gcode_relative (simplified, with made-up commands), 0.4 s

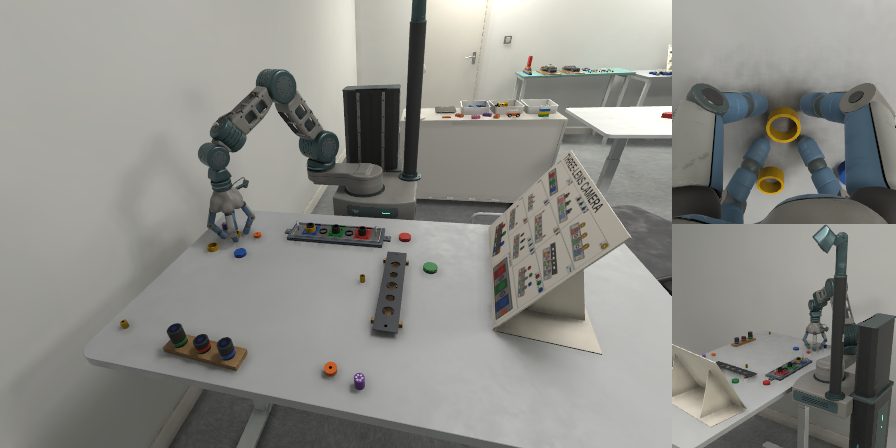R 379 -383 19, 0 0 -100, 86 51 0, 50, tips 0 -34 158, 34 0 157, 0 34 158, -34 0 157. Base. Camera 1165 189 568, -82 -23 -52, -23 97 -7

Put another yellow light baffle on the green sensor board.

G91 G1 X-0.1 Y0.0 Z-0.6 A0.0 B0.0 C0.0 S29.9
M100 (thumb) 0.0 12.1 0.0
M100 (index) -11.1 0.0 0.0
M100 (middle) 0.0 -12.4 -0.1
M100 (ring) 10.4 0.0 -0.1
